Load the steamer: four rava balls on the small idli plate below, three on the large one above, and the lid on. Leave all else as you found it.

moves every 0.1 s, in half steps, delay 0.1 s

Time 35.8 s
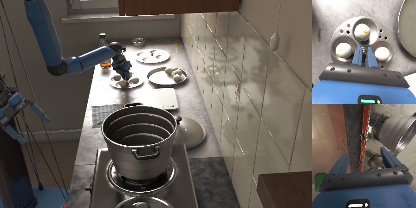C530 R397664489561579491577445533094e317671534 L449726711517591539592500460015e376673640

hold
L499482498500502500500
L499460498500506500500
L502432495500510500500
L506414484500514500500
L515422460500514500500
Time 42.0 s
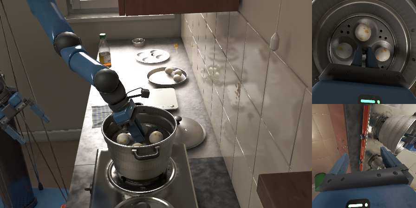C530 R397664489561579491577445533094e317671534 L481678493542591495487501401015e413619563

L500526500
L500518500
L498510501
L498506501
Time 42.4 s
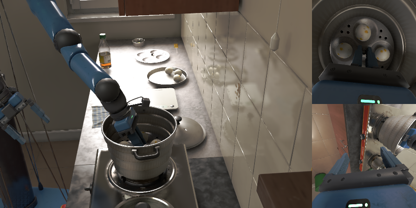C530 R397664489561579491577445533094e317671534 L481685493542591495487500401015e414615562

L498502501500502500500
hold
L500502500
hold
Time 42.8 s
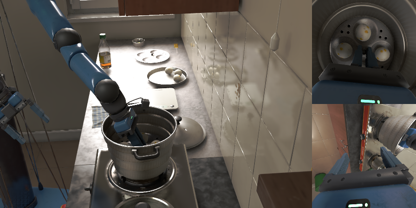C530 R397664489561579491577445533094e317671534 L481685493542590494486500401015e414615562

hold
L500498500
hold
hold
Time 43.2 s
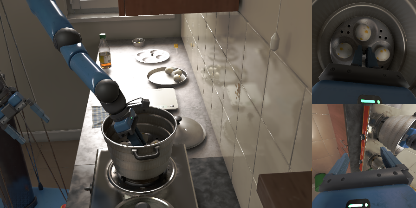C530 R397664489561579491577445533094e317671534 L481685493542591494486500401015e414615562

hold
hold
L500500500500500500511
hold
hold
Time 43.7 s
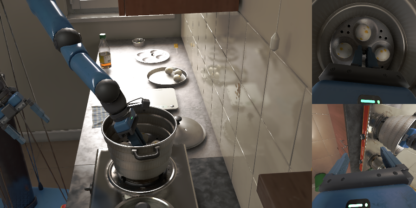C530 R397664489561579491577445533094e317671534 L481685493542591494486500401015e414615562

hold
hold
hold
L498494501
L498480501500496500500
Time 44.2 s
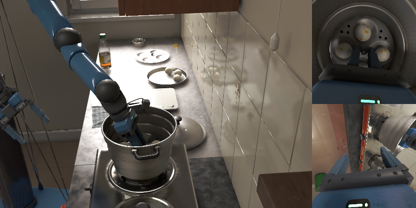C530 R397664489561579491577445533094e317671534 L481686493542591494486500401026e414614562

L501460502500494500500
L501428502501492497500
L499406503501488497500
L500396504501488497500
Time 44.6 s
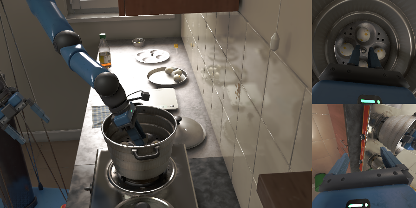C530 R397664489561579491577445533094e317671534 L481676493543590496490500400026e413618563

L501402513501488497500
L505422529502486499500
L509446549502486499534
L516472572501486497500
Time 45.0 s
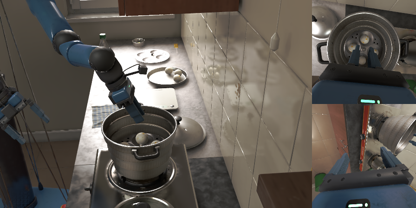C530 R397664489561579491577445533094e317671534 L481656496544590501500501400026e413617563

L519494593501486497500
L521508603501486497500
L523516606501486497500
L520522605502486499500
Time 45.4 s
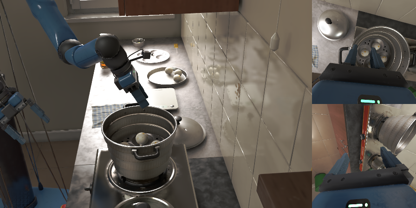C530 R397664489561579491577445533094e317671534 L485653515546589506510501401046e414630571

L519526603502486499500
L520532601503486497500
L521536598503486497500
L521538598502488499500
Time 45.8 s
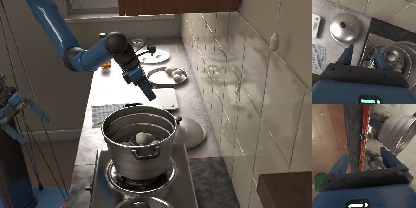C530 R397664489561579491577445533094e317671534 L490658538546588511521501402060e414643584

L522540600502488499500
L521542598501486497500
L520540596501486497500
L520540596501486497500
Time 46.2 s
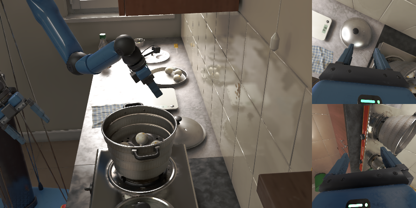C530 R397664489561579491577445533094e317671534 L494667560546587516530501405060e413652596

L519540597501486497500
L519540597501488497500
L520540596501488497500
L520542596501488497500
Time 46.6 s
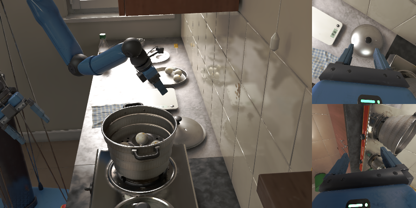C530 R397664489561579491577445533094e317671534 L499676581546586521540501408060e410659607

L520542596501488497500
L520540596502488499500
L518540595502488499500
L518542595501488497500
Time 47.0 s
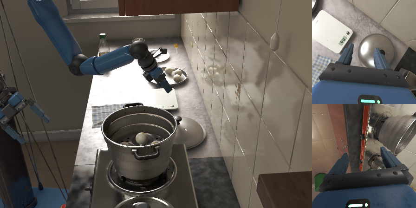C530 R397664489561579491577445533094e317671534 L504686603545586526548501412060e408662617

L519544597501488497500
L519542597501488497500
L520542595501488497500
L520542595501488497500
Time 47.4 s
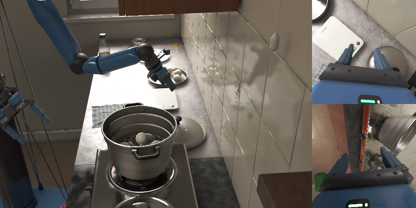C530 R397664489561579491577445533094e317671534 L508695624543585530556501417060e407664625

L520544595501488497500
L518542595501488497500
L517542594501490497500
L518544586501490497500
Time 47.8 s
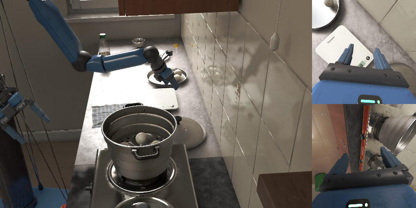C530 R397664489561579491577445533094e317671534 L512705646541584534564500423060e408664631

L515540570502492499500
L507522539502496499500
hold
hold
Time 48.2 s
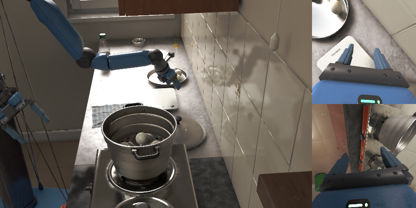C530 R397664489561579491577445533094e317671534 L515714661540584537568500426060e412662635

hold
hold
hold
B499502500
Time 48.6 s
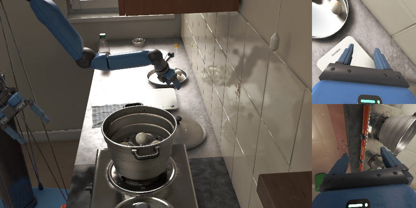C530 R397664489561579491577445533094e317671534 L515713660540583537568500426060e412662635

B495506500
B490511500
B486516500
B482521500
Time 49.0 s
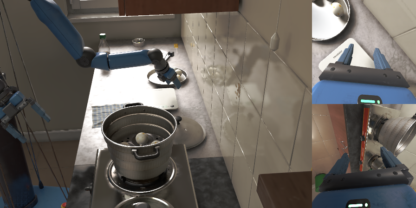C530 R397665492561579491577445532094e317671537 L515713664540583538568500426060e411662639

B478526500
B475530500
B473532500
B472534500
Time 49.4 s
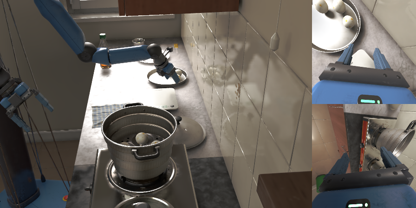C530 R396664509561579491577445533094e316671552 L514713680540583537568500426060e410662653

B470536500
B469537500
B469537500
B470536500
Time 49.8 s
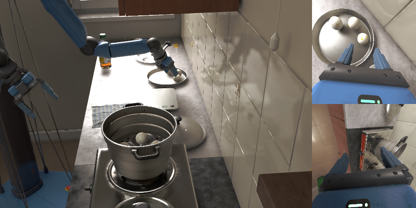C530 R395664529561579491577445533094e315671572 L513713701540583537568500426060e409662674

B471535500
B472532500
B475529500
B478526500
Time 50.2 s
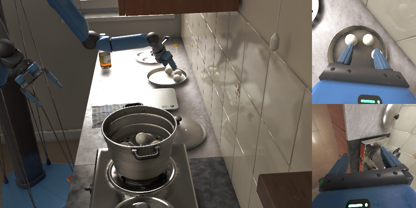C530 R393664550561579491577445533094e314671593 L512714722540584537568500426060e408662694

B481523500
B485518500
B489513500
B494507500
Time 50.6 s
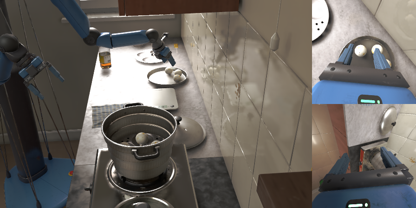C530 R393664562561579491577445533094e313671606 L511713734540584537568500426060e407662707

B498503500
hold
hold
hold
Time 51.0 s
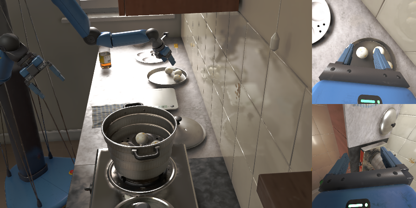C530 R393664563561579491577445533094e313671609 L511713735540583537568500426060e407662710

hold
hold
hold
hold
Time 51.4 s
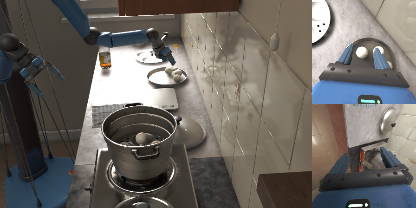C530 R393664563561579491577445533094e313671608 L511713735540583537568500426060e407662710

hold
L499500498
L500506500
L498516501
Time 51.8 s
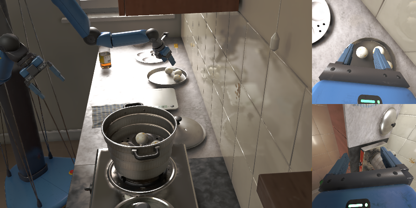C530 R393664563561579491577445533094e313671609 L511714735540583537568500426060e407662710

L498530501
L497540499
L497544499
L497542499
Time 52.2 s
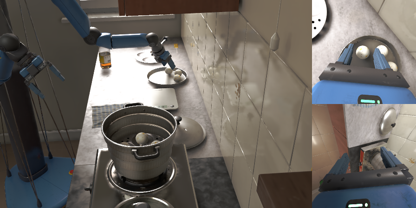C530 R393664563561579491577445533094e313671609 L511721735540583537568500427060e408662710

L500532500
L500520500
L498510501
hold
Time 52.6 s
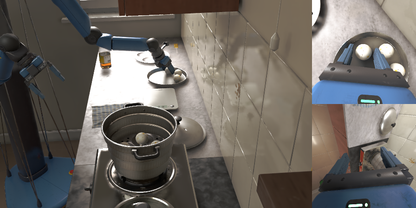C530 R393664563561579491577445533094e313671609 L511727735540583537568500426060e409662710

L498500501500498500500
L500498500500498500480
L500498500500500500500
hold
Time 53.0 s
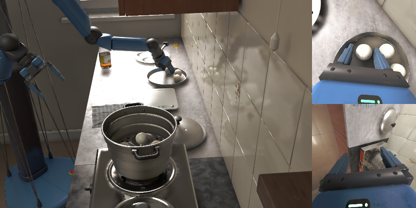C530 R393664563561579491577445533094e313671609 L511727735540583538568500427060e409661710

L500500500
hold
L500500500500500500497
hold
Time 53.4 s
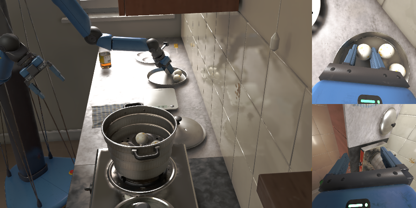C530 R393664563561579491577445533094e313671609 L511727735540583538568500427038e409661710

hold
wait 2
L497470503
L492444512500496500500
L475446540498486501500
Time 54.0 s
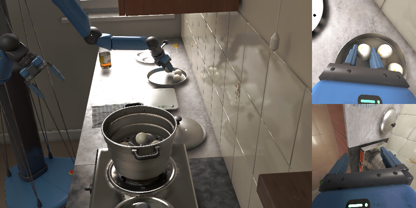C530 R393664563561579491577445533094e313671609 L510723735540583538568500427038e408662710

L457460569495478503500
L448480583495476503500
L445496590497478503500
L445502591499482503500
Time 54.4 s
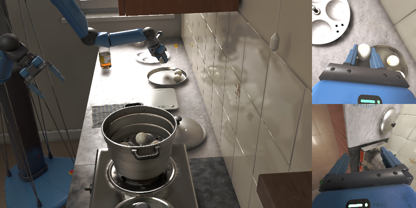C530 R393664563561579491577445533094e313671609 L501716751533585541579499439038e403664714

L445502591498482501500
L445502590496482502500
L445502590497482503500
L443502590497480503500
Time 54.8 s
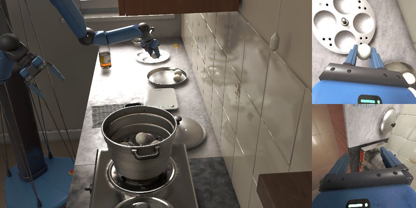C530 R393664563561579491577445533094e313671609 L489717771526587543587499450038e398666719

L443502590498480501500
L445502591498482501500
L446502589497482503500
L450500583497480503500
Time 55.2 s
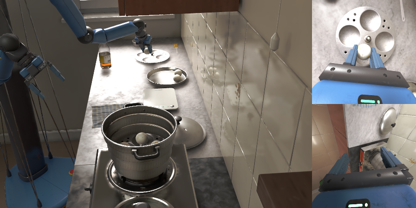C530 R393664563561579491577445533094e313671609 L476718791518588544593499463037e396666725

L458500570496480502500
L477498541498488501500
hold
L500498500
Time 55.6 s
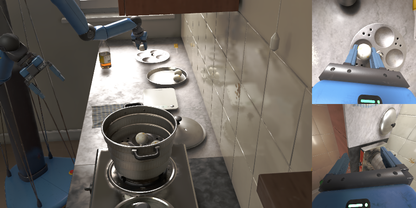C530 R393664563561579491577445533094e313671609 L469718804512589543596500474037e397664732

hold
hold
hold
L501510502
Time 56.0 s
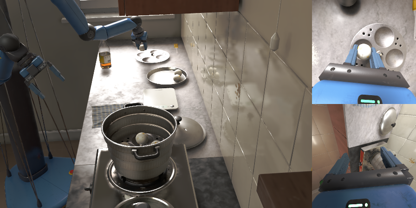C530 R393664563561579491577445533094e313671609 L469718803512589544596500474037e397664732

L502520504
L502530504
L501536502
L500528500
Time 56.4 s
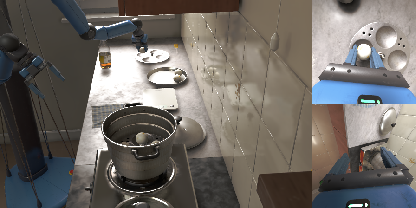C530 R393664563561579491577445533094e313671609 L469723804512589544596500474037e397663732

L500516500500500500516
L499508498
hold
hold
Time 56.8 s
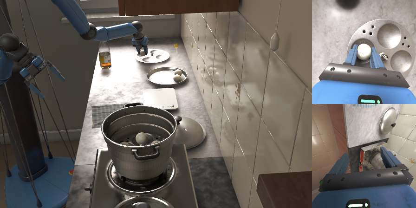C530 R393664563561579491577445533094e313671609 L470727804512589544596500474037e398663733

hold
L500500500
L500496500
L502472499
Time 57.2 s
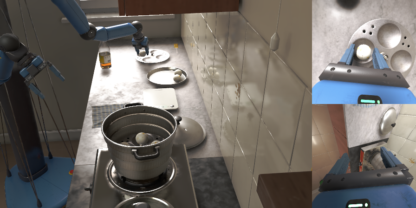C530 R393664563561579491577445533094e313671609 L470726804512589544596500474053e398663733

L507448490500504500505
L525442464502512499500
L542450439504520498500
L555466424502522499500
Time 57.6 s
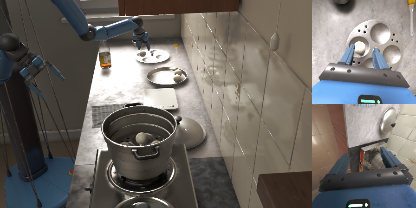C530 R393664563561579491577445533094e313671609 L474716799515589544595500468056e397664731

L559482418502522499500
L560490415502520499500
L560492415502518499500
L560492415501518497500
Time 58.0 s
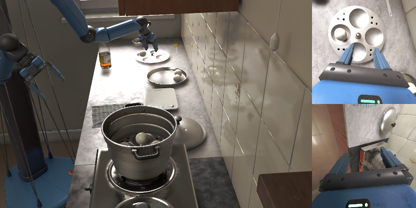C530 R393664563561579491577445533094e313671609 L486712780523588542588500453058e399665724

L560494415501520497500
L560498415502520499500
L559502413502518499500
L557504414499518498500
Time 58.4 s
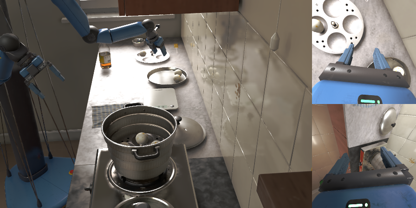C530 R393664563561579491577445533094e313671609 L500711761529587540580500441058e404663719

L558508416499518498500
L558510416502518499500
L559512413502518499500
L557514414501518497500
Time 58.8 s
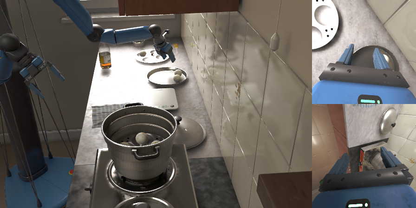C530 R393664563561579491577445533094e313671609 L513713742535586536572500430058e411660714

L553512420501516497500
L540508439499512498500
L525504460499508498500
L509502482500506500500
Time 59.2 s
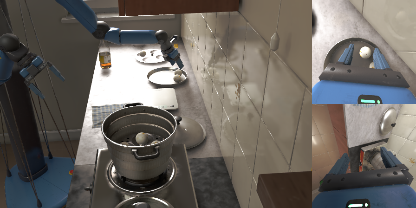C530 R393664563561579491577445533094e313671609 L523716727540586533564500423058e420654708

L503500497
hold
hold
hold
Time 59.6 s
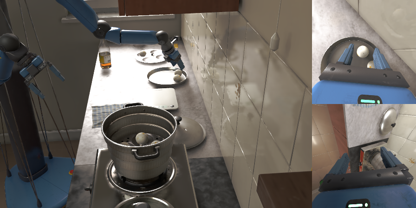C530 R393664563561579491577445533094e313671609 L524716725540586532562500422058e421653707

hold
L500512500
L500524500
L500536500
L498544501
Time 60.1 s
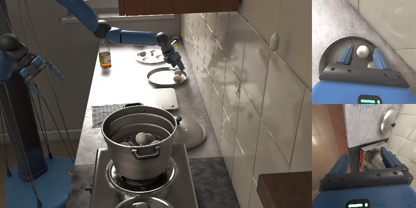C530 R393664563561579491577445533094e313671609 L524719725540586532562500422058e422652707

L498538501
L500524500
L499512498
hold
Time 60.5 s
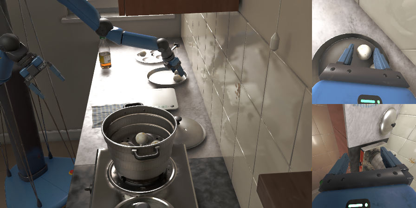C530 R393664563561579491577445533094e313671609 L524727725540586532562500422058e425650707

L500498500
L500498500500500500479
hold
hold
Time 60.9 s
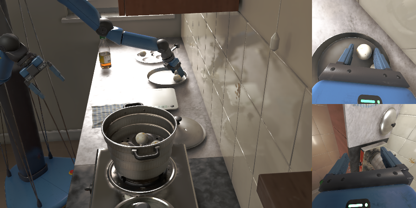C530 R393664563561579491577445533094e313671609 L524727725540586532562500422058e425650707

hold
hold
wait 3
L498472505500498500500
L494446516
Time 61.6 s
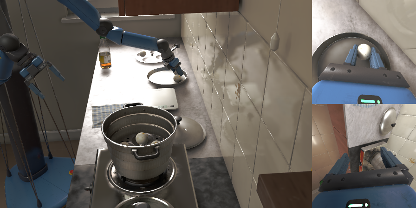C530 R393664563561579491577445533094e313671609 L524727725540586532562500422038e425649707

L482448548500494500500
L471466580500490500500
L466484597500492500500
L466498602500496500500
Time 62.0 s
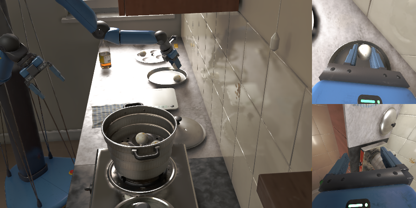C530 R393664563561579491577445533094e313671609 L520717735539586534566500425038e419655711

L466502602500496500500
L466500602500496500500
L465502600500496500500
L466500602502496499500
